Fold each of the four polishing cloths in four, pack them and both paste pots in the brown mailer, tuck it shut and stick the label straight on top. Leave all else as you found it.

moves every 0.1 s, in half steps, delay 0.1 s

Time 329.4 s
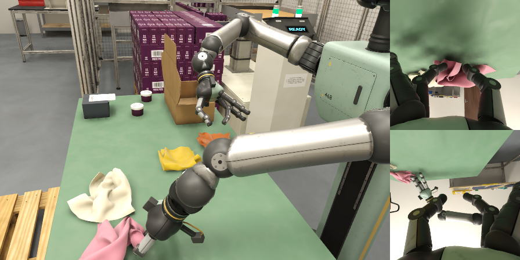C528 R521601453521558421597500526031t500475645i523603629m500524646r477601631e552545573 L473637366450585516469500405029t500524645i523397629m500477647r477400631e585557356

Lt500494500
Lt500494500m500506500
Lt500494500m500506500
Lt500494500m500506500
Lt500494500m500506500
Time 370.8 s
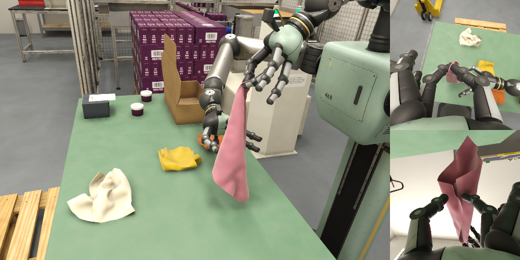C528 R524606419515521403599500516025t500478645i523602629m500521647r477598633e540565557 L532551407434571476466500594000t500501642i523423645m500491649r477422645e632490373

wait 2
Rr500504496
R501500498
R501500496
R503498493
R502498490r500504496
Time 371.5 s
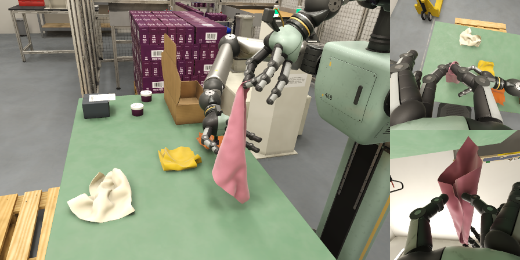C528 R524607419515521403599500516025t500478645i523602629m500521647r477598633e540565557 L532551407434571476466500594000t500501642i523423645m500491649r477422645e632490373

R501500487
R501500486
R503500486
R503498488r500504496
R502498494
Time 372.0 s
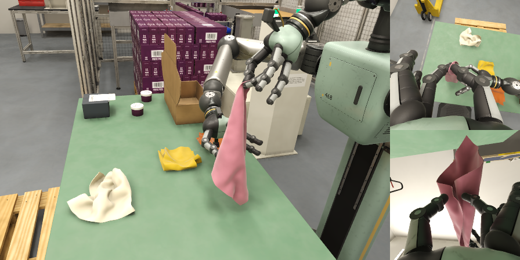C528 R524607415515521403599500516025t500478645i523602629m500521647r477597634e539565554 L532551407434571476466500594000t500501642i523423645m500491649r477422645e632490373

hold
R503500499
Rr500504497
hold
hold
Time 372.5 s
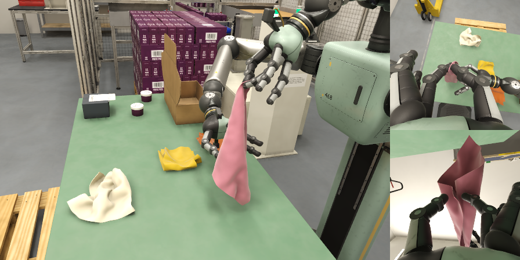C528 R524607415515521403599500516025t500478645i523602629m500521647r477598633e538566553 L532551407434571476466500594000t500501642i523423645m500491649r477422645e632490373

Rr500504496
hold
Rr500504497
Rr500502498
Rr500504497
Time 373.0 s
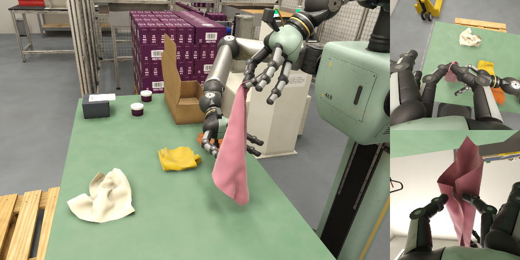C528 R524607415515521403599500516025t500478645i523602629m500521647r477601631e538566553 L532551407434571476466500594000t500501642i523423645m500491649r477422645e632490373

hold
Rr500501499
hold
Rr500501499
hold
hold
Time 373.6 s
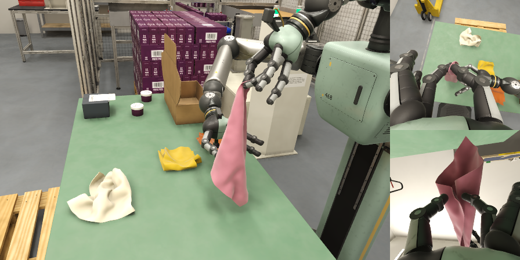C528 R524607415515521403599500516025t500478645i523602629m500521647r477601631e538566553 L532551407434571476466500594000t500501642i523423645m500491649r477422645e632490373

R503496497
R503494493
R503494493
R503494493
hold
hold
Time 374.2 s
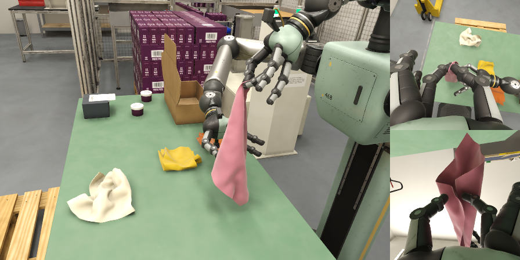C528 R524606413515521403599500516025t500478645i523602629m500521647r477601631e538565552 L532551407434571476466500594000t500501642i523423645m500491649r477422645e632490373

hold
hold
R507500499t500503500m500497500
R510498497t500505500m500495500
R512498498m500495500
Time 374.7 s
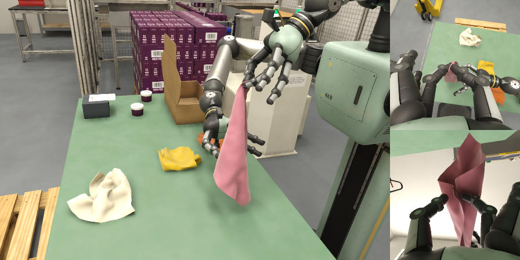C528 R525606413515521403599500516025t500478645i523602629m500520647r477601631e538565552 L532551407434571476466500594000t500501642i523423645m500491649r477422645e632490373

R512498498t500505500m500495500
R510498497t500505500m500495500
R510498497t500505500m500495500
Rt500505500m500495500
Rt500505500m500495500
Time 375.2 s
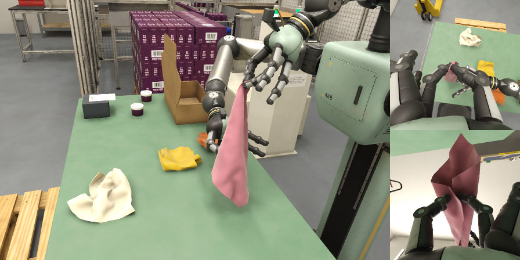C528 R527606412515521403599500515010t500485645i523602629m500513647r477601631e538565551 L532551407434571476466500594000t500501642i523423645m500491649r477422645e632490373

Rt500505500m500495500
Rt500505500m500495500
Rt500505500m500494500
Rt500505500m500494500
Rt500506499m500493499
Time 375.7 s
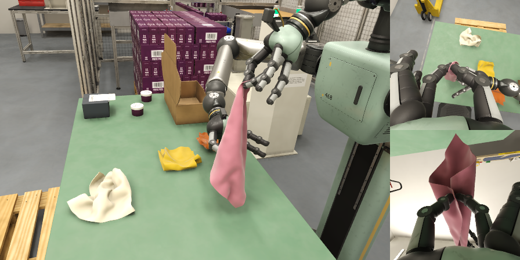C528 R527606412515521403599500516000t500490646i523602629m500508648r477601631e538565551 L532551407434571476466500594000t500501642i523423645m500491649r477422645e632490373

Rt500507497m500489495r500501499
Rt500518491i500495504m500473484r500499501
Rt500527484i500494505m500460472r500496504
Rt500529481i500494505m500457467r500493505
Rt500529482i500494505r500492506
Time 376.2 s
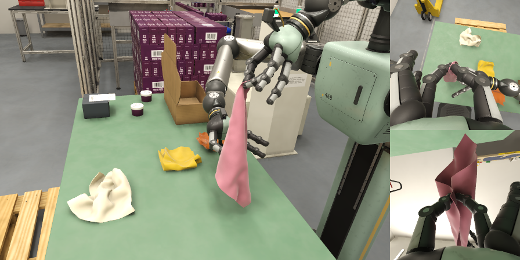C528 R527606412515521403599500516000t500492646i523599632m500507648r477599632e538565552 L532551407434571476466500594000t500501642i523423645m500491649r477422645e632490373

Ri500494505r500494505
Ri500493505m500457468r500493504
Ri500493504r500493504
Ri500495503r500495503
Ri500494503r500493504
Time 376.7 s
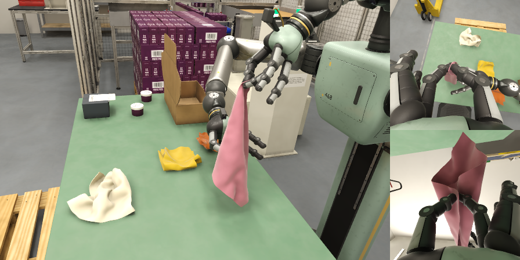C528 R527606412515521403599500516000t500495644i523589639m500507648r477588640e538566552 L532551407434571476466500594000t500501642i523423645m500491649r477422645e632490373

Ri500493504
hold
Ri500495503r500497501
hold
Rr500498501
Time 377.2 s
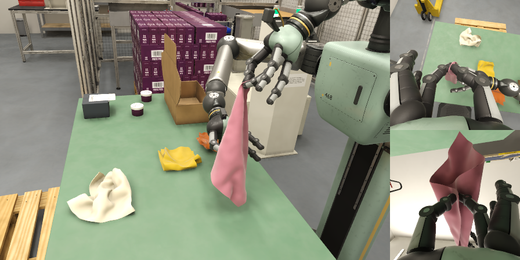C528 R527606412515521403599500516000t500495644i523581644m500507648r477581644e538565551 L532551407434571476466500594000t500501642i523423645m500491649r477422645e632490373

Rr500498501
hold
hold
Ri500500499
hold
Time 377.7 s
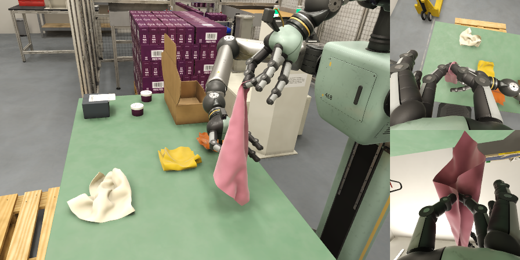C528 R527606412515521403599500515000t500495644i523580645m500507648r477578645e538565552 L532551407434571476466500594000t500501642i523423645m500491649r477422645e632490373

R502496505504500501500 L503498497500502500500
R501492513508498501500i500499501 L505500493500506500500
R500488522514498501500 L509500488500510500500e501518466
R498484527520498504500i500498501 L510500485500512500500t500479487e502524453
R497480529522496504500 L512500481500514500500e504528452
